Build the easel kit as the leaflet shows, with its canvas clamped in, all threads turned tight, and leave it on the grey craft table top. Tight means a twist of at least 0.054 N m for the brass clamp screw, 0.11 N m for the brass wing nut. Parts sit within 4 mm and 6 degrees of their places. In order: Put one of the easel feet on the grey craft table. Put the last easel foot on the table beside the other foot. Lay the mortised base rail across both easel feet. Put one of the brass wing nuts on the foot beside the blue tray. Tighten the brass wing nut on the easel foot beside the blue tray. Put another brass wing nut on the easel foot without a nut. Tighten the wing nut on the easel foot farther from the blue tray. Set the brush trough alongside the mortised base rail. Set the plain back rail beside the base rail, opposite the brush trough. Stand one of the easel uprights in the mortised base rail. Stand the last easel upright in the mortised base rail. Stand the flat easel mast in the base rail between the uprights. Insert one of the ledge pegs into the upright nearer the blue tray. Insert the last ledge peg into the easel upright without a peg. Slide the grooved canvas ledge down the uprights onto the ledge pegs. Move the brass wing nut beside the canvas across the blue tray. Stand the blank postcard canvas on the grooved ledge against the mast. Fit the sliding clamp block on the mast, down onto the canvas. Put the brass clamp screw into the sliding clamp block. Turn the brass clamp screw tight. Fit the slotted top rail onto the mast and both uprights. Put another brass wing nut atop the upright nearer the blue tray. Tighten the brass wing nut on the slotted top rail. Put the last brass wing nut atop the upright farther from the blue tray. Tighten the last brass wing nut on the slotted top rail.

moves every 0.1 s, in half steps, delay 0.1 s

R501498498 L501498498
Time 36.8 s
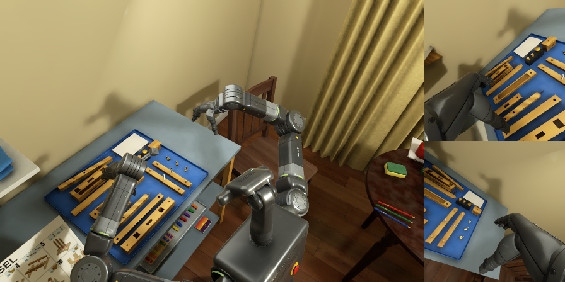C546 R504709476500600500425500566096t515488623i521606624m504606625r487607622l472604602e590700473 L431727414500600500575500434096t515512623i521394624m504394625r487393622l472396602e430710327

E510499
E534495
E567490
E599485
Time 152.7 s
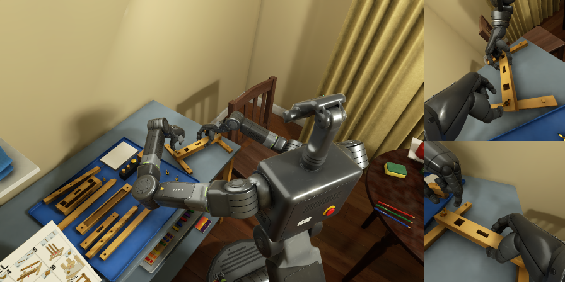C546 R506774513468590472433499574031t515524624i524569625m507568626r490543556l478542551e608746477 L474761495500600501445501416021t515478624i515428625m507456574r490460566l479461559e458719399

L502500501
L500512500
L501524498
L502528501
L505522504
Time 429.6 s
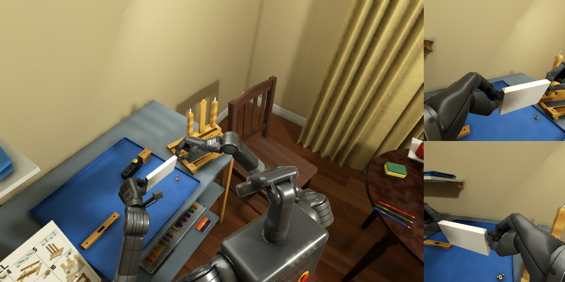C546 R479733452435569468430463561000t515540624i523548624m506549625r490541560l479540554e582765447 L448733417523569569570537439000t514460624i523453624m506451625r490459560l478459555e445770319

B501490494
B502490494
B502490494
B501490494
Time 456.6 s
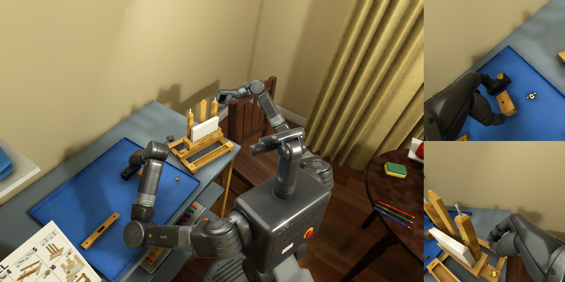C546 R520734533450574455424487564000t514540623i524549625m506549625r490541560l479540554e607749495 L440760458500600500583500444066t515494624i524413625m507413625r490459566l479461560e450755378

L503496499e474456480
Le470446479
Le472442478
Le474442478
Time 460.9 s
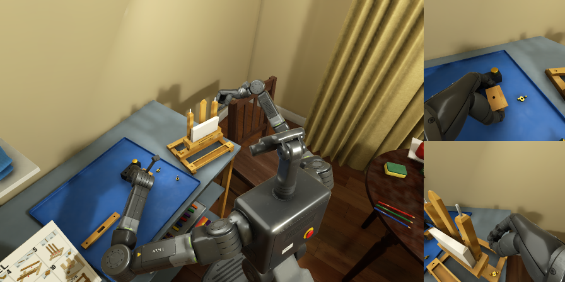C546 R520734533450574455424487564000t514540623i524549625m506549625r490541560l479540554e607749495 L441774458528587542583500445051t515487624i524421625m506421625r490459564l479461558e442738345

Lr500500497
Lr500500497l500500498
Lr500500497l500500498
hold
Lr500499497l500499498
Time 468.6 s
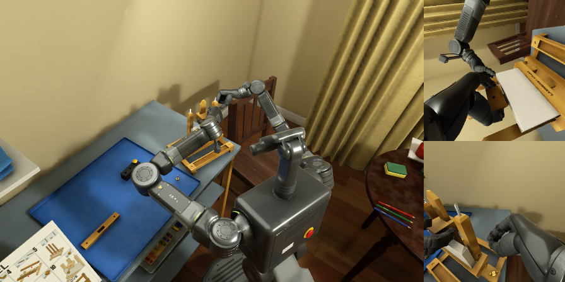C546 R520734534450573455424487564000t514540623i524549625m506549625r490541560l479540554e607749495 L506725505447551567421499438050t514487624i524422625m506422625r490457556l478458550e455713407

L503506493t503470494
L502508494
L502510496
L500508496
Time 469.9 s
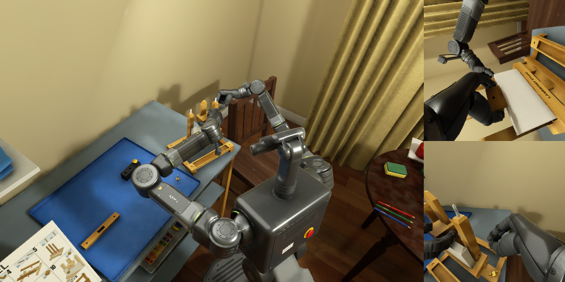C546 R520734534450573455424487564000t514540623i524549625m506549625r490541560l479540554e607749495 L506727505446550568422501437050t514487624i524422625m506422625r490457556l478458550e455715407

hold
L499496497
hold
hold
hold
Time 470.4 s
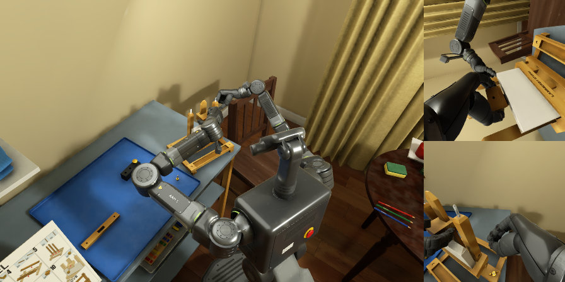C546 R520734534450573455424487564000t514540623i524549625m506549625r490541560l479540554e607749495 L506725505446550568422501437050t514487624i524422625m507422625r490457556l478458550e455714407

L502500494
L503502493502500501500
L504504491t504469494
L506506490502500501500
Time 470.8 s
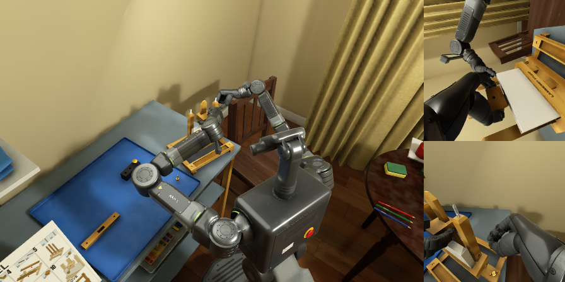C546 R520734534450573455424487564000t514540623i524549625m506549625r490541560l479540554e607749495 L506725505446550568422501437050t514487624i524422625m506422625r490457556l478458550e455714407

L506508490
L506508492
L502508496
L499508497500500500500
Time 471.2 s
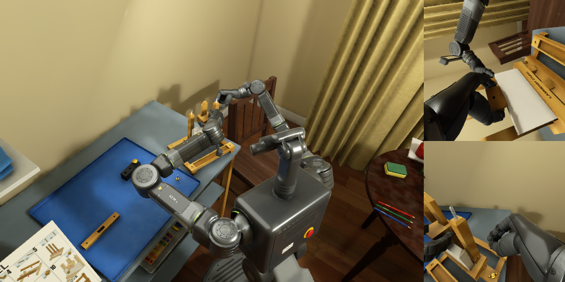C546 R520734534450573455424487564000t514540623i524549625m506549625r490541560l479540554e607749495 L507727504446549568422501437050t515487625i524422625m506422625r490457556l478458550e455715407

L497506501
L496506500
hold
hold
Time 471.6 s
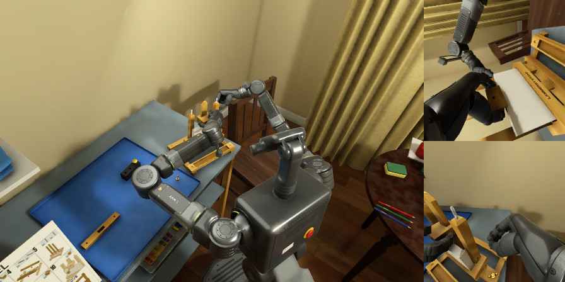C546 R520734533450574455424487564000t514540623i524549625m506549625r490541560l479540554e607749495 L507728504446548569422502437050t515487625i523422625m506422625r490457556l478458550e455716407

Lt501484498i500507499m500507499
Lt500501500i501500500m500501500
Li500499500m500499500
Lt500501500i500498500m500498500
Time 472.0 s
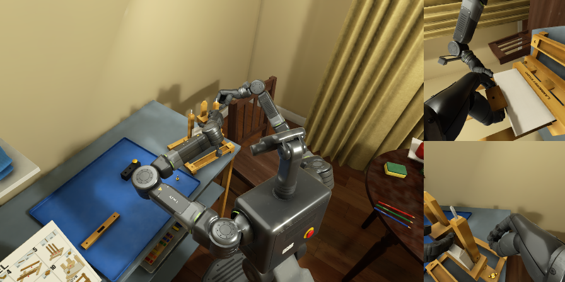C546 R520734534450574455424487564000t514540623i524549625m506549625r490541560l479540554e607749495 L507728504446548569422502437053t515489625i523421625m506421626r490457556l478458550e455716407

Lt500501500i500497500m500498500
L498502499t501502500i501497500m500497500
Lt501507500i502490501m500492500r500501504l500502503
Lt500507500i502487501m500492500l500501503
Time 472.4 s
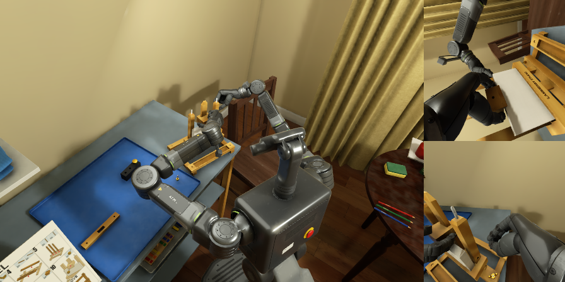C546 R520734533450573455424487564000t514540623i524549625m506549625r490541560l479540554e607749495 L507729504446549569422502437057t515491625i522419625m506418626r490457556l478458551e455716407

Lt500504500i503486500r500503504l501502506
Li503490499r500501505l501501503
Li503493499r500501505l500500502
Li503495499r500500504l500500502
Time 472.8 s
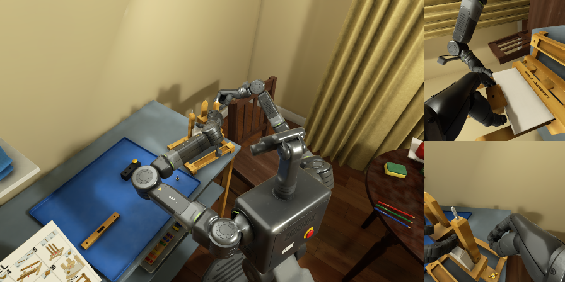C546 R520734533450574455424487564000t514540623i524549625m506549625r490541560l479540554e607749495 L506728504446548569422502437072t515496625i522407625m506411626r490460562l479460556e455716407

Li504497499
L502500496
L506496490i504498500r500500501l500500502
L514490482i503499500
L524482469i503500500
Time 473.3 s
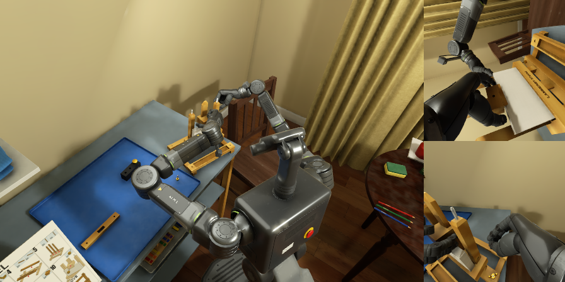C546 R520734533450574455424487564000t514540623i524549625m506549625r490541560l479540554e607749495 L506728504446548569422502437073t515496625i524406625m506411626r490460565l478460558e455716407

L534472456i502501500l501501501
L534466454i499504501
L529470462i498505501
L516482476i498504500
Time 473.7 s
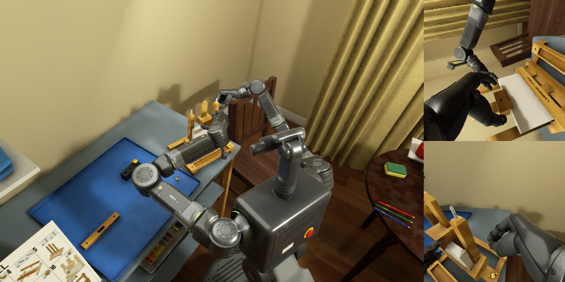C546 R520734534450573455424487564000t514540623i524549625m506549625r490541560l479540554e607749495 L513724497446549569422501437073t515496625i526407625m506411626r490460566l479461560e456713408

L507492488
hold
hold
hold
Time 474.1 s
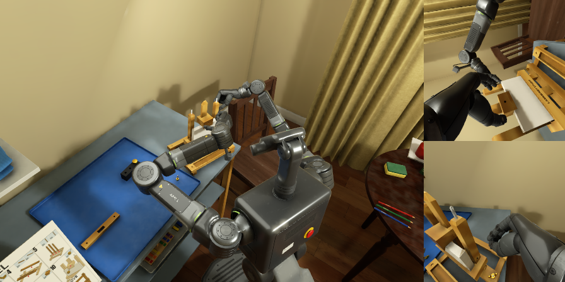C546 R520734534450573455424487564000t514540623i524549625m506549625r490541560l479540554e607749495 L515722494446549568422501437071t515496625i524411625m506411626r490460566l479461560e456712408

B497497500
B488488500
B477477500
B469468500
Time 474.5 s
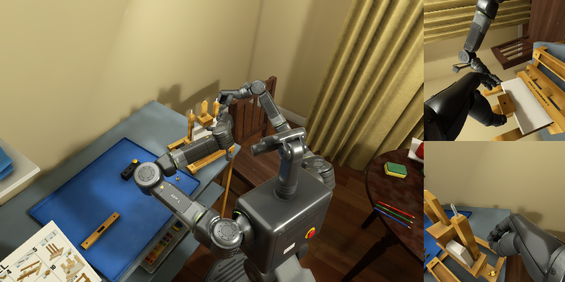C546 R522735533450574454424488564000t514540623i524549625m506549625r490541560l479540554e610749495 L517722493446549568422502437071t515496625i524411625m506411626r490460566l479461560e459712408

B466465500
B470469500
B479478500
L487502501 B492492500
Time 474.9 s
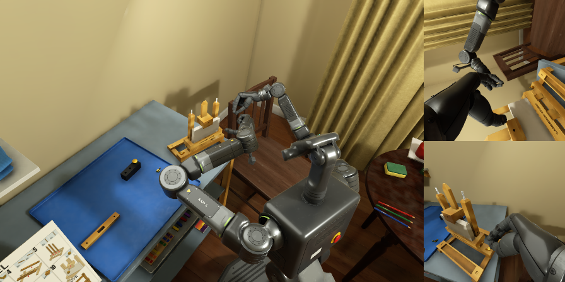C546 R543734530449573455424487564000t514540623i524549625m506549625r490541560l479540554e629749492 L538721490445548569422501437071t515496625i524411625m506411626r490460566l479461560e478712404

hold
hold
hold
hold
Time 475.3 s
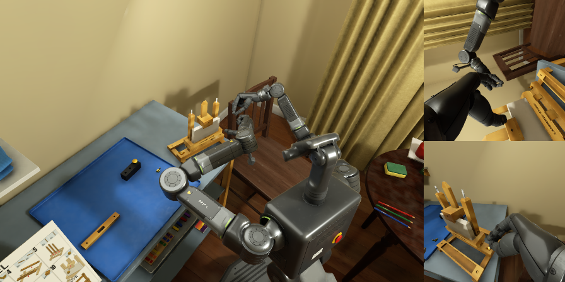C546 R542735529450574455424487563000t514540623i524549625m506549625r490541560l479540554e630749491 L537722490446549568422502437071t515496625i524411625m506411626r490460566l479461560e480712403

hold
hold
hold
hold
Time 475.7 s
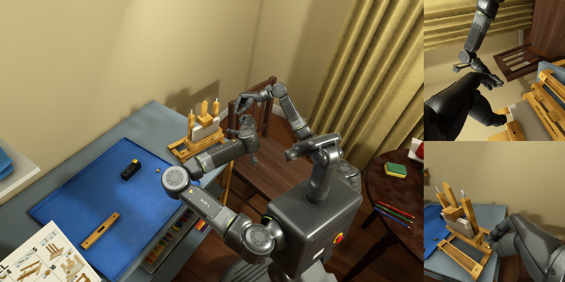C546 R545734529449573455424487564000t514540623i524549625m506549625r490541560l479540554e631749491 L540722490446549568422501437071t515496625i524411625m506411626r490460566l479461560e480712404

hold
hold
L486502492500494494500t500497500i500504500m500503500
L466508484499486487500t500492500i500510500m500509500
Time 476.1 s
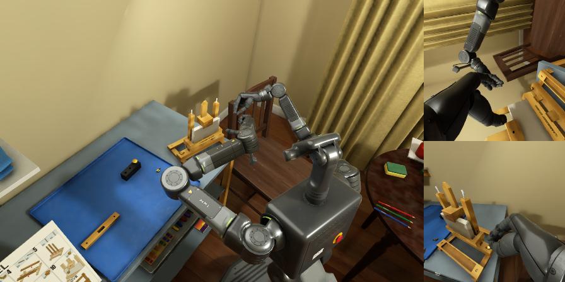C546 R544734529450573455424487564000t514540623i524549625m506549625r490541560l479540554e631749491 L539722490446549568422501437070t515496625i524411625m506411626r490460566l479461560e480712404

L435516473497476475500t500489500i500513500m500512500
L412520466497466466500t500489500i500512500m500512500
L394524458495460461500t500490500i500505500m500505500
L388524456494458458500t500501500m500502500
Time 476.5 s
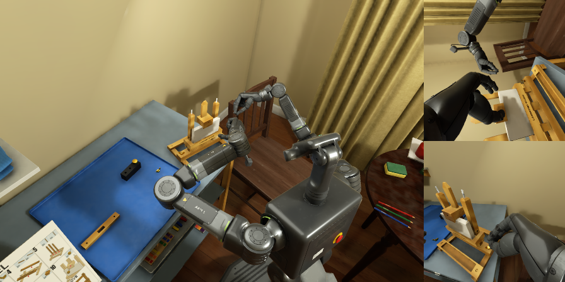C546 R544734529450573455424487564000t514540623i524549625m506549625r490541560l479540554e631749491 L525726484444560557437513424045t515484625i524425625m506424626r490460566l479461560e475717397

L385526459494458458500t500495499i499504500m500505499r500500499l500500499e464524424
L385526465493458460500t500499500i500502500m500503500r500499500
L382528471493458460500t500498500i500501500m500501500r500499500
L380530476491460459500t500488498i499506499m500505498r500500499l500499499
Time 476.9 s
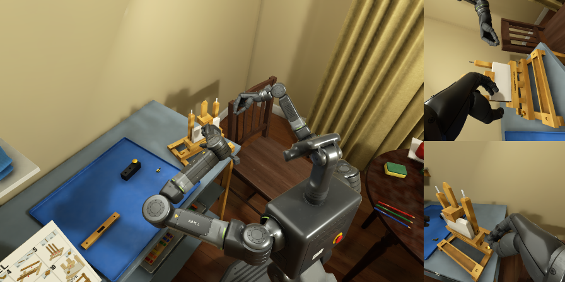C546 R544734529450573455424487564000t514540623i524549625m506549625r490541560l479540554e631749491 L502732476451578538467523409038t515481624i524428625m506428625r490460566l479461559e468722382

L379534484490462461500t500498500i499500500m500499500r500501500l500500501
L378534492491462464500i500499500m500499500l500500501
L379538499492464466500r500500501
L377540503492464466500e497506486
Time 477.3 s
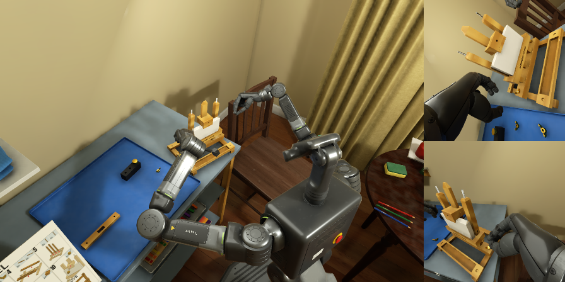C546 R544734529450574455424487564000t514540623i524549625m506549625r490541560l479540554e631749491 L478740473466592521499522402035t515478624i523428625m506428625r490460566l479461560e465726372

L382540507492468468500
L381540509492470473500
L383540510491472475500
L383542510490474476500
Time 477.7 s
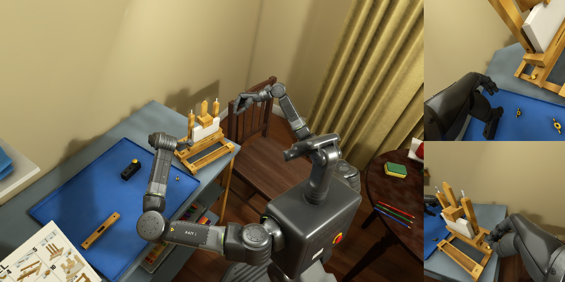C546 R544734529450574455424487564000t514540623i524549625m506549625r490541560l479540554e631749491 L454749474484598509525513404036t515479624i524428625m506428625r490460566l479461560e465728371

L387538507491476479500
L394534506492478482500
L419524501494484489500
L448514500496490494500
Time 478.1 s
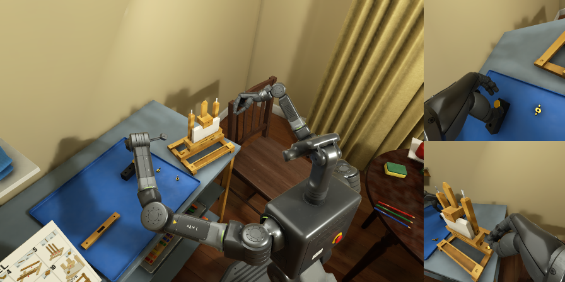C546 R544734529450574455424487564000t514540623i524549625m506549625r490541560l479540554e631749491 L432757475499600501541502409036t515479624i524428625m506428625r490460566l479461560e467728379

L477504499
L494498500
hold
hold
L503498499500500500500
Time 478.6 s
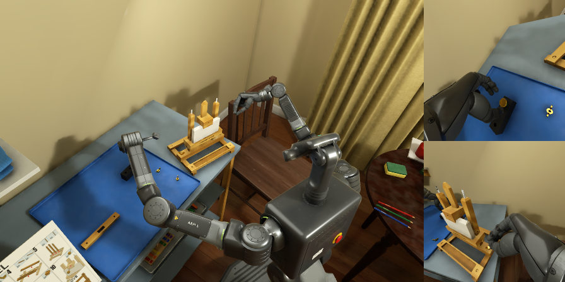C546 R544734529450574455424487564000t514540623i524549625m506549625r490541560l479540554e631749491 L427759475500600500544500410036t515479624i524428625m506428625r490460566l479461560e469726384

hold
L501508498
L502528496500504500500
L500544496
L500546496
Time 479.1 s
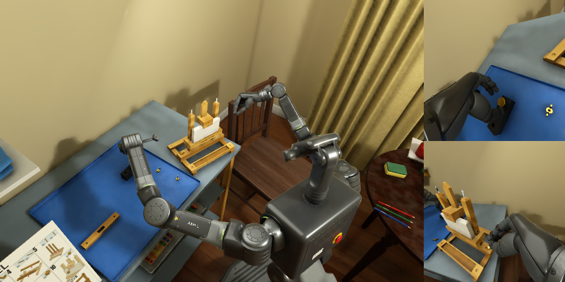C546 R544734529450574455424487564000t514540623i524549625m506549625r490541560l479540554e631749491 L427763475500600500543500410036t515479624i524428625m506428625r490460566l479461560e469728383

L501532498
hold
L503500499
hold
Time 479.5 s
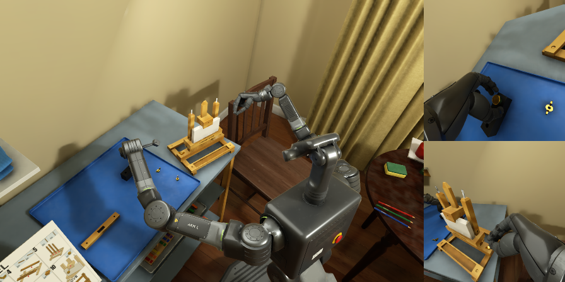C546 R544734529450574455424487564000t514540623i524549625m506549625r490541560l479540554e631749491 L427769475500600500542500409036t515479624i524428625m506428625r490460566l479461560e469731383

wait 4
L504496500
hold
hold
hold
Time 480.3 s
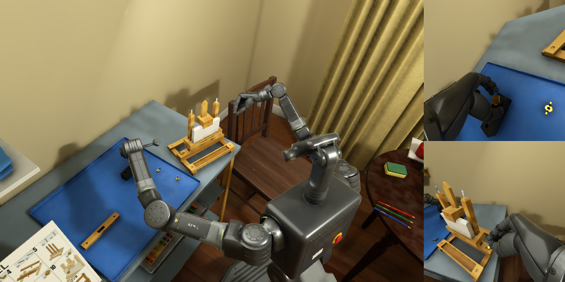C546 R544734529450574455424487564000t514540623i524549625m506549625r490541560l479540554e631749491 L427769475500600500542500409036t515479624i524428625m506428625r490460566l479461560e469731383

Lt500496500i500502500m500502500
Lt500494500i500504500m500504500
Lm500504500
Lt500495500i500504500m500504500
Lt500496500i500504500m500504500
Lt500496500i500504500m500504500
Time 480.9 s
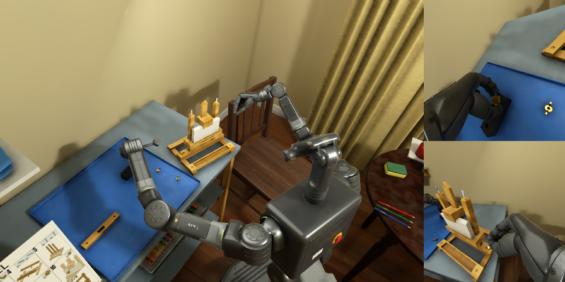C546 R544734529450574455424487564000t514540623i524549625m506549625r490541560l479540554e631749491 L427769475500600500542500409026t515473624i524432625m506432625r490460566l479461560e469731383

Lt500496500i500504500m500504500
Lt499500500i500504500m500504500
Li500504500m500499500
Lt500494498i500501499m500502499
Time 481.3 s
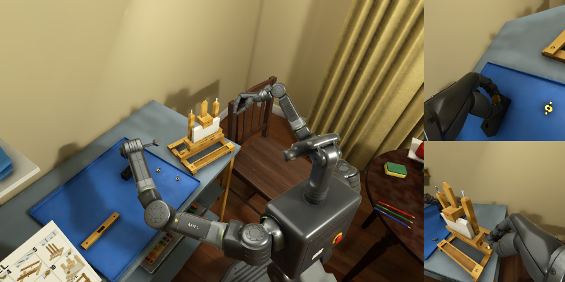C546 R544734529450574455424487564000t514540623i524549625m506549625r490541560l479540554e631749491 L427768475500600500542500409020t515471625i524437625m506436625r490460566l479461560e469731383

Lt501484496i499503499m500505498r500500497l500500498
Lt502482495i499505499m500507498l501500497
Lt502485495i499506498m499507497r500500497
Li499508498m499509497r500500497l501499497
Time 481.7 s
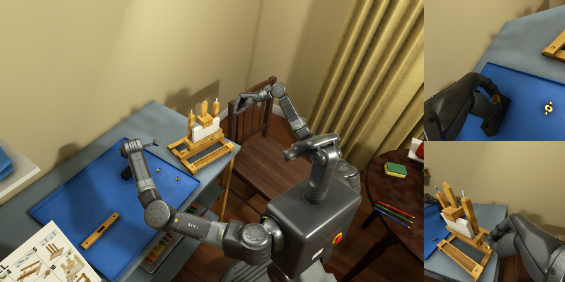C546 R544734529450574455424487564000t514540623i524549625m506549625r490541560l479540554e631749491 L427769475500600500542500409017t515468624i524437625m507435625r490460564l479461558e469731383

Li499508497r500500497
Lt501485496r500500497l500500498
Lm500508497r500500497l500500498
hold
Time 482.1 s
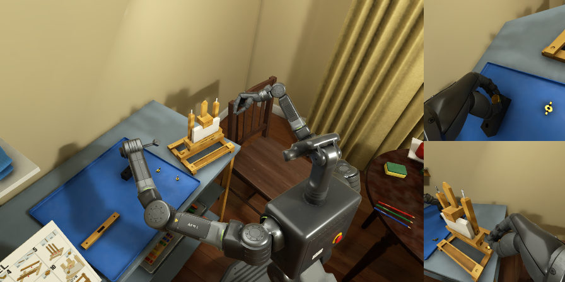C546 R544734529450574455424487564000t514540623i524549625m506549625r490541560l479540554e631749491 L427769475500600500542500409016t516468624i524438625m506436625r490460561l479460555e469731383

R497490497t499502500i500501500m500501500r500500501l500500501 L503494499r500499497l500499498
R492476492500502500500t499495500i501509501m500507500r500500502l500500502 L503488499
R482450486503506499500t499488501i500514501m500512501r500500504 L503474499
R472424480503510497500t499486501i500514501m500515500l500500502 L502460496r499499499l500499498e498476504
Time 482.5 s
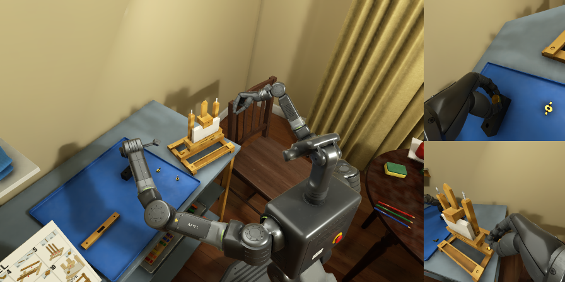C546 R543732529449574455424487564000t514540624i524552625m506552625r490541561l479540555e630748491 L427768475500600500542500409017t515468624i524438625m506436625r490459557l479460553e469731383

R462400476504512495500t500490501i500510500m500511500l500500502 L510442498502502501500
R457392473505514493500t501496500r500500502 L522430498503504503500
R450394470508516492500l500500502 L548422500508506506500r500498499
R442400467509518493500m500501500 L574420500513508510500
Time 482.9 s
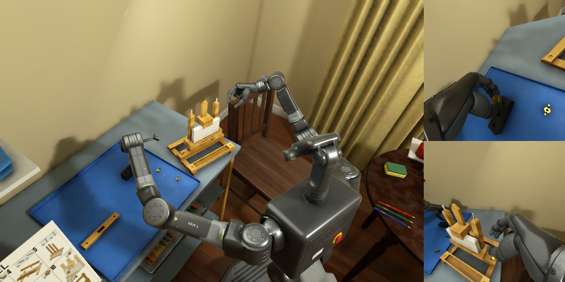C546 R536715525449576461429488569025t513526625i524566626m506566625r490541565l478540558e623737494 L429758475499600501541501409016t515468624i524438625m506436625r490458557l478459551e468726382

R429414457512518492500 L596422499517508516500
R418434448515518491500t501500500l501499501 L610426496519508523500t502482494m500509496
R411458443514516488500 L615432494519506527500t502480493i498508498m500510496
R411480443513516490500 L618434493520506530500t502479492i498509497e493490480
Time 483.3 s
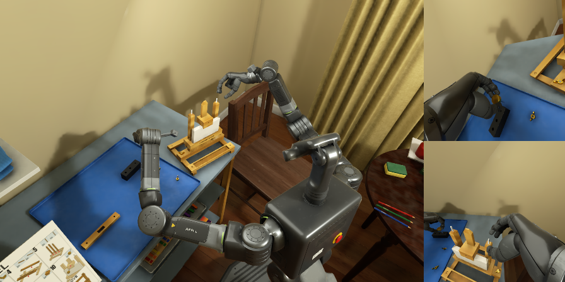C546 R522698518449582473437486577026t514527624i524567626m506567625r490541566l478540559e610722493 L446743476489599512536515408016t516468624i524438625m506436625r490457556l478459551e465726374

R420496452510514491500 L621436496520506534500
R443504465507512494500 L621438496521506537500t502480493
R469504481 L625442502521508539500
L627442507520508541500
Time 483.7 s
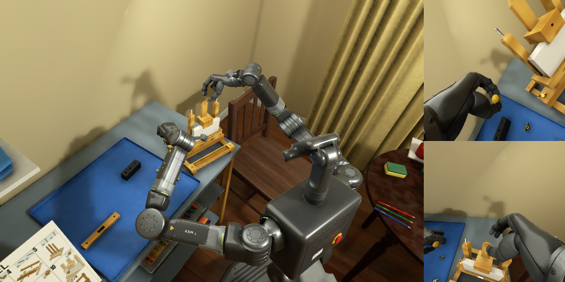C546 R505697508453587484444485581026t515527624i524567626m506567625r490541566l479539560e598715488 L468730475467590527526536410016t516468624i524437625m506436625r490457556l478459551e465724372

L626446514519510543500
L622452518521510543500e525484571
R503498499 L623462523525514545500e530486573
L620468528526516546500e535494573
